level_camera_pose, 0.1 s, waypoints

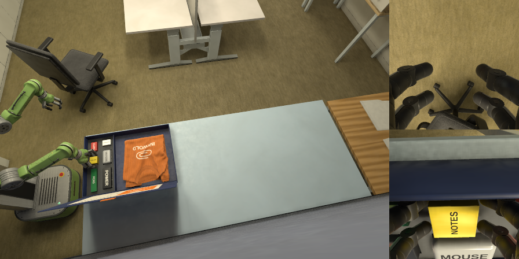R -662 1422 420, 24 97 4, -18 0 98, 57, tips 18 -36 147, 18 36 146, -18 35 146, -18 -36 146. L -1016 1393 828, 0 100 0, -98 0 -19, 47, tips 18 32 147, 18 -32 147, -18 -32 146, -18 31 146. Base. Camera 1459, 2 91 42, 100 -2 0
R335856355524597504482500598057t500500500i500500500m500500500r500500500 L246848457500600500402500481047t500500500i500500500m500500500r500500500 B500500500

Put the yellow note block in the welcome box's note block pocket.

R335855355524597504482500598061i500504500m500501500 L246848457500600500402500481048t500499500i500499499 B500499500
